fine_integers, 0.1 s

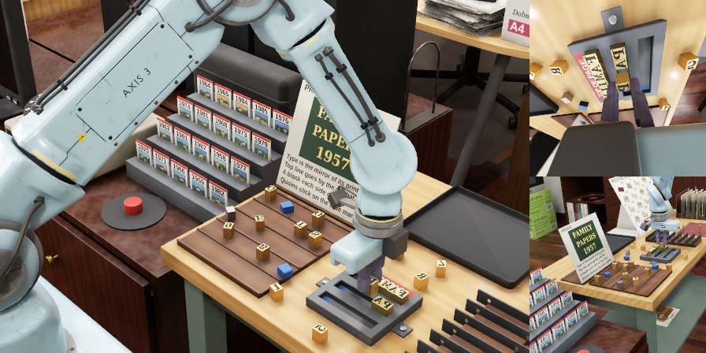R 537 -186 51, 1 0 -100, -100 1 -1, 16. Base. Camera -194 -706 769, 60 61 -53, 71 -70 -1
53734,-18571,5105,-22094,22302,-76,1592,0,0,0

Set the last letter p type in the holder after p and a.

53735,-18571,4905,-22114,22286,-74,1024,4,10,0
